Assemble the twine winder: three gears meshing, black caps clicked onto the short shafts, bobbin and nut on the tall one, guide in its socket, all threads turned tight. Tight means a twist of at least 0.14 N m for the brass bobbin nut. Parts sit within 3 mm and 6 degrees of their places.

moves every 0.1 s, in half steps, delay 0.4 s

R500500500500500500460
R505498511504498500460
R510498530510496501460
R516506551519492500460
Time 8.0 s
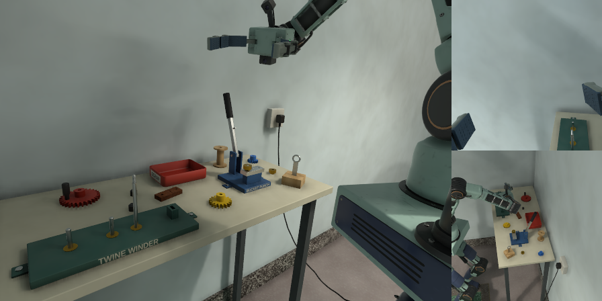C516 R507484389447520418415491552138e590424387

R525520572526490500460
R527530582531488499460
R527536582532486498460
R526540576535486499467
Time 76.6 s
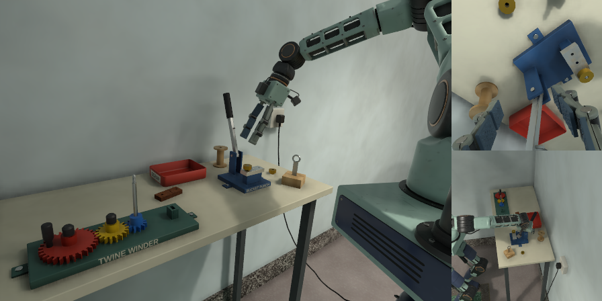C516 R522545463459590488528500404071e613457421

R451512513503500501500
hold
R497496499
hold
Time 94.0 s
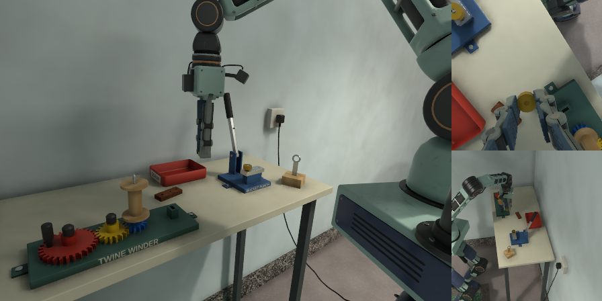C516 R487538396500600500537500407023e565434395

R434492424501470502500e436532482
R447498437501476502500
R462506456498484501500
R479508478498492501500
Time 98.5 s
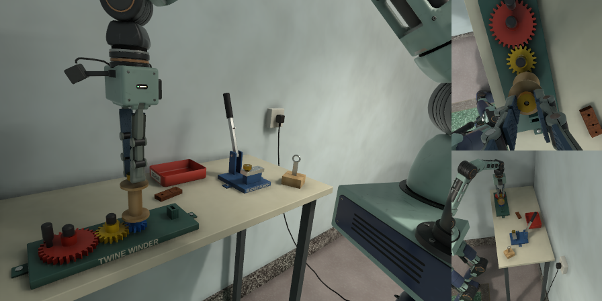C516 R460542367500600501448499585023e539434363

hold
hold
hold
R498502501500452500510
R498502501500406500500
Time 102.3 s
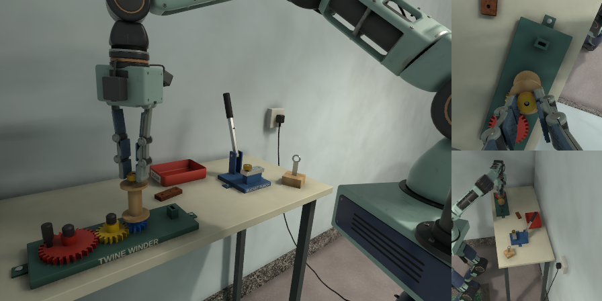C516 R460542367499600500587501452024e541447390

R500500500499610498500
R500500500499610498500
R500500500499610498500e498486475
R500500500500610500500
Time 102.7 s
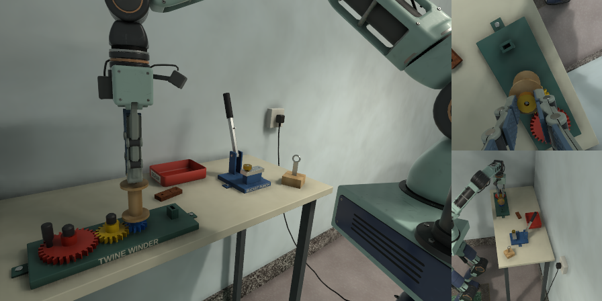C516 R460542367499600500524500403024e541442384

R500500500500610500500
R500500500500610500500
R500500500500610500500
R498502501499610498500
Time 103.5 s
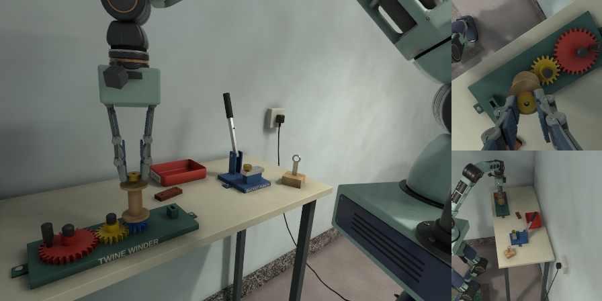C516 R460542367500600501401500484024e540436370

R498502501500604500500
R498502501500566500500
R498500501500522500500
hold
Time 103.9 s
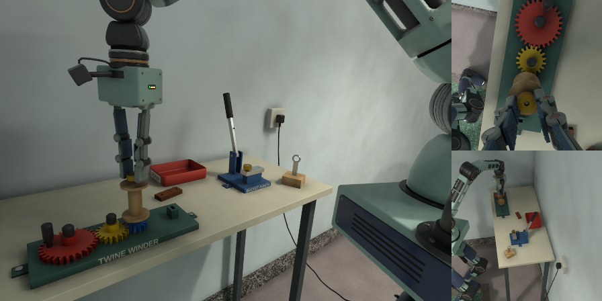C516 R460542367500600500421500562024e539435364

hold
R498502501500454500510
R498502501500408500500
R501500502500388500500e504508536
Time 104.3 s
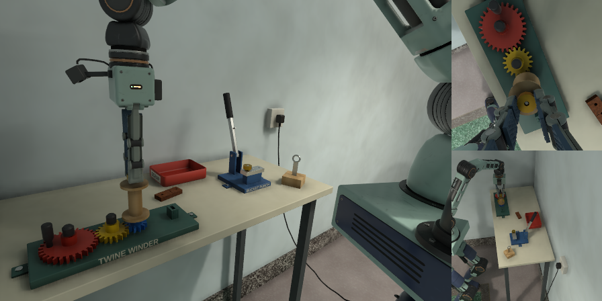C516 R460542367500600500451500587023e539434362

R502500499501388502500
R500500500501388502500
R499500498500388500500
R500500500500390500500
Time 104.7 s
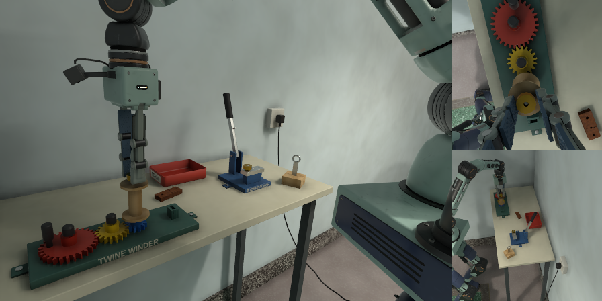C516 R460542367500600500419500559034e539435366

R501500502500390500500
R501500502500390500500e501512535
R500500500501392502500
R500500500501390502500
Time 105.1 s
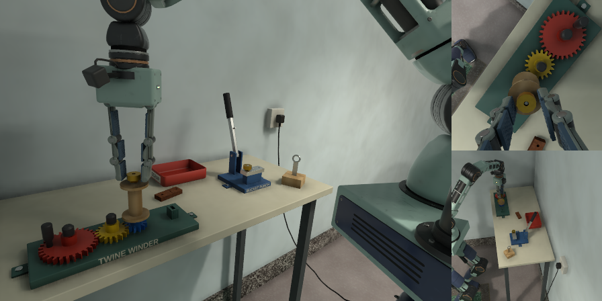C516 R460542367500600500402500480034e540437372

R500500500500390500500
R500500500500390500500e498522534
R500502500501390502500
R502500499501390502500
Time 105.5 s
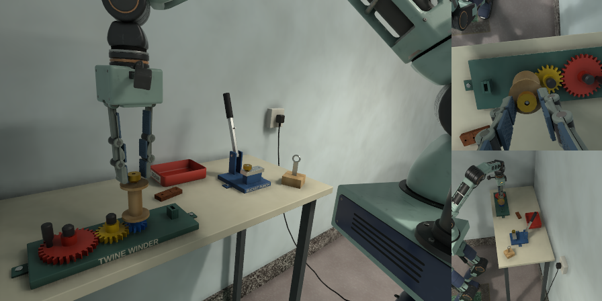C516 R460542367500600500448500414034e541439379

R500500500502390499500
R500502500502390499500e496526534
R500500500500390500500
R501500502500390500500
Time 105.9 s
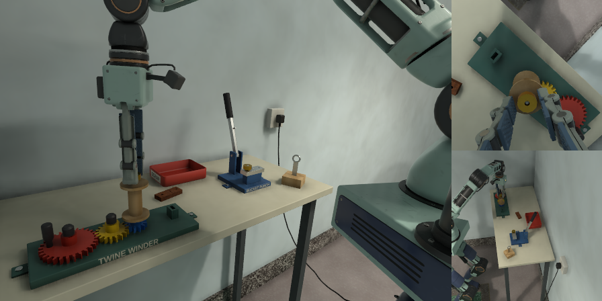C516 R460542367499600500528500404034e541443386

R500500500501390502500
R499502498501392502500e499528527
R500500500500390500500
R500500500500390500500
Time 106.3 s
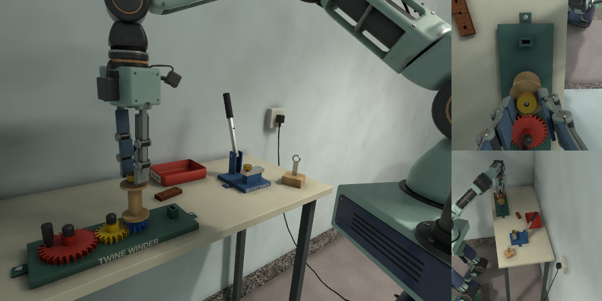C516 R460542367500600500590500456034e540449392

R502500499500404500485
R502500499500480500500e500508507
R500500500500564500500
R500500500500604500500
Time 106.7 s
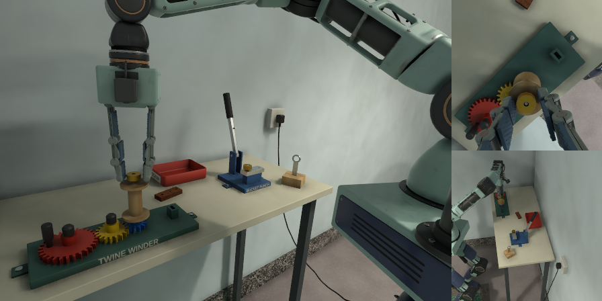C516 R460542367500600500594500535034e540455398

R501500502499610498500
R501500502499612498500e501474476
R500500500501612497492
R500500500502610499500
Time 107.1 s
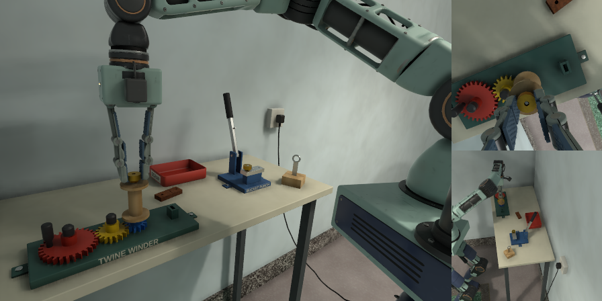C516 R460542367500600500595500533024e540453397

R500500500500612500500
R501500502499612498500e501480473
R501500502499612498500
R500500500499610498500
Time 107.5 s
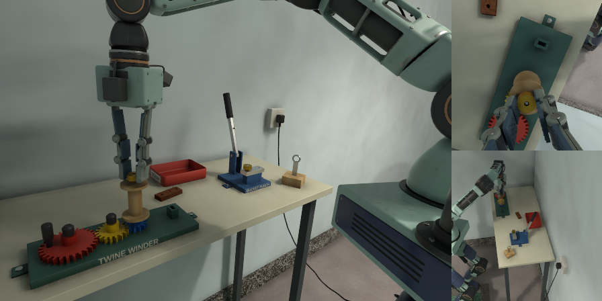C516 R460542367500600500588500452024e540447390

R500500500499610498500
R500500500499610498500e499486472
R500500500499610498500
R500502500500610500500
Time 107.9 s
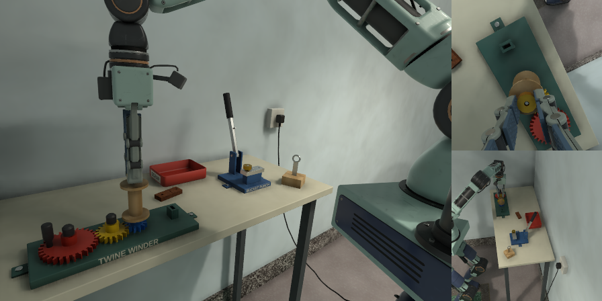C516 R460542367500600500524500403024e541442384

R500502500500610500500
R500502500499612498500
R500502500499612498500e498492475
R500502500500610500500
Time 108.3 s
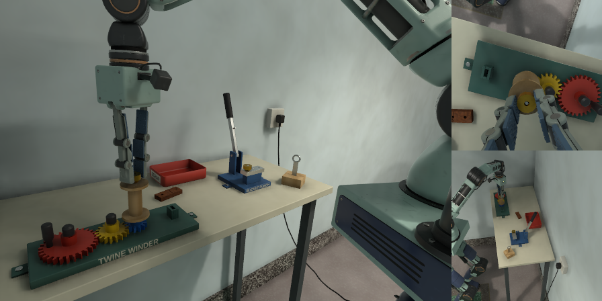C516 R460542367500600500445500416023e540439377

R500502500500610500500
R498502501500610500500
R498502501499610498500
R498502501499610498500
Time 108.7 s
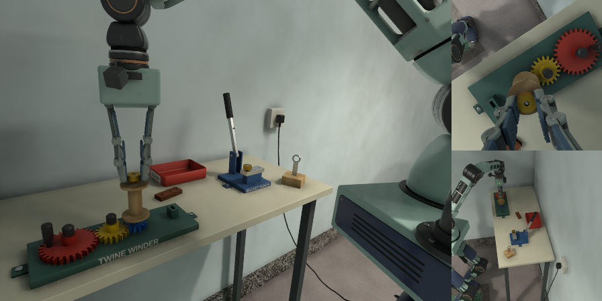C516 R460542367500600500401500484023e540437371

R498502501500604500500
R498502501500564500500
R498500501500522500500
hold
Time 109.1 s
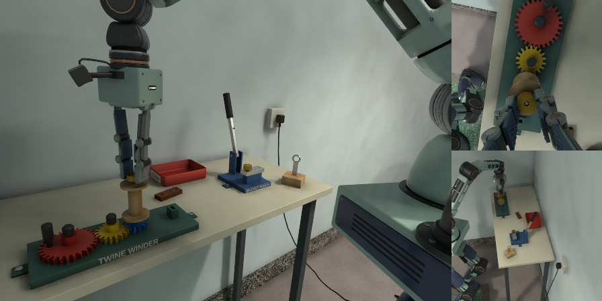C516 R460542367500600500421500562024e539435364

hold
R498500501501454502510e502502518
R498500501501408502500
R500502500500390500500
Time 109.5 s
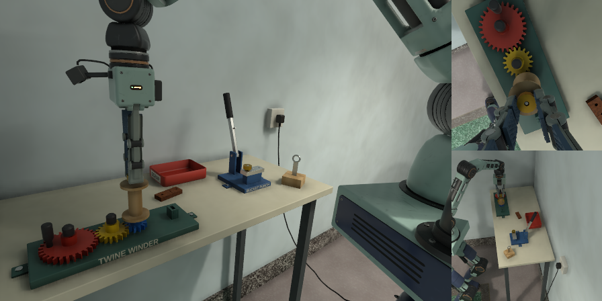C516 R460542367500600500451500587023e539435362

R501500497500390500500
R500500500501388502500
R501500502501390502500
R500500500502390499500e500512533
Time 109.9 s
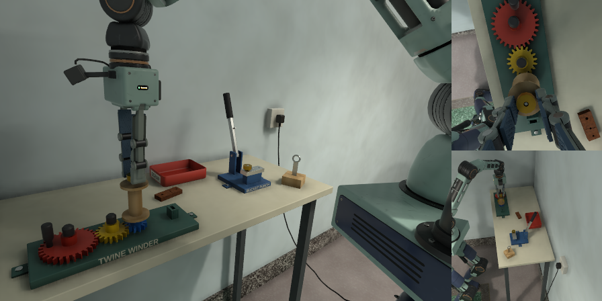C516 R460542367500600500419500559034e539435366

R500500500502388499500
R500500500500390500500
R502500499500392500500
R500500500500390500500
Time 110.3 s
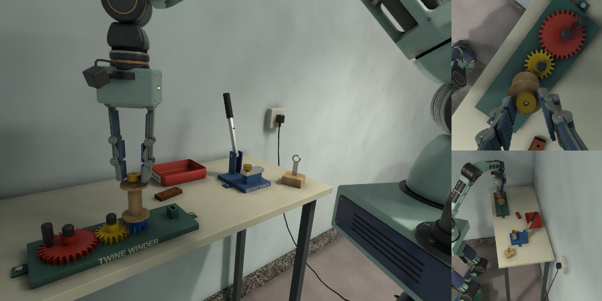C516 R460542367500600500402500480034e540437373

R500500500500390500500
R500500500500390500500e501520535
R500500500501388502500
R501500502500390500500
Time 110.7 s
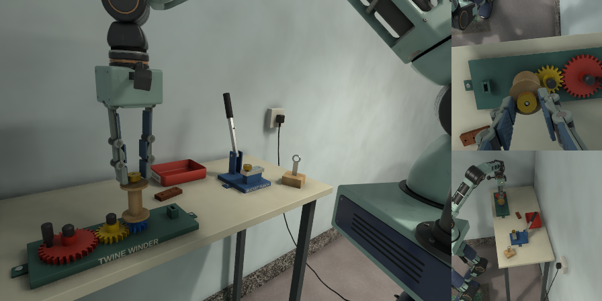C516 R460542367500600500448500414034e540440379

R500500500500390500500
R500500500500390500500e498524534
R500500500501388502500
R500500500501390502500
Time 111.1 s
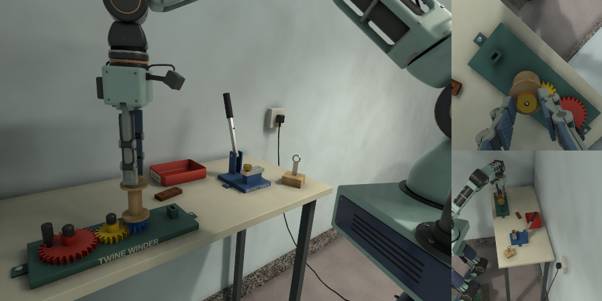C516 R460542367500600501528501404034e541444386

R500502500500392500500
R502500499500390500500e495532529
R500500500500388500500
R500500500501390502500
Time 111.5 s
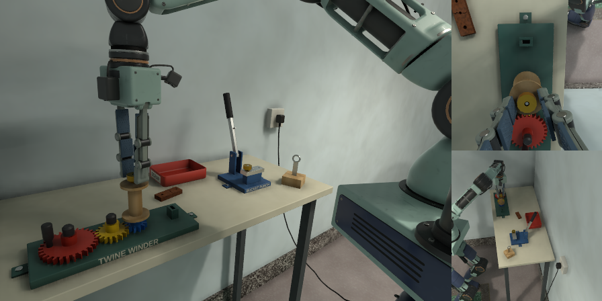C516 R460542367500600500590501456034e540449393

R500500500501404502485
R502500499500482500500
R500500500499564498500e500488488
R499500498500604500500
